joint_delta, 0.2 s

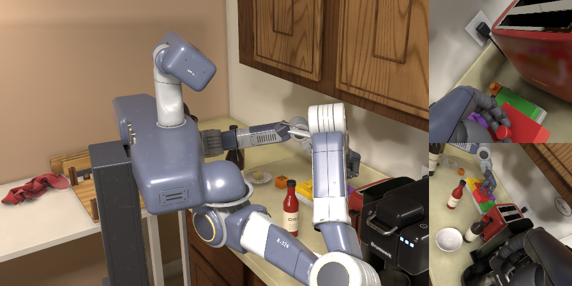R joints 64 93 -38 115 110 -98 14, 349 -179 416, 0 0 -100, 69 72 0, 22, tips 15 29 124, 24 65 125, 6 66 125, -10 40 66, -21 39 59. L joints 51 68 -75 76 60 -63 9, 615 283 146, -3 -2 -100, -98 19 3, 10, tips 15 -34 124, 24 -60 125, 6 -60 124, -10 -43 56, -22 -42 51. Torso joints 718. Base. Camera -173 -1075 971, 25 89 -39, 96 -29 -5

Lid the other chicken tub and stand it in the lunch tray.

R501498499501499500499501t500500500i500499500r500500500l500500500 L477507526381557533370490t501490497i499506498m500505498r500500500l501500500 B500500500
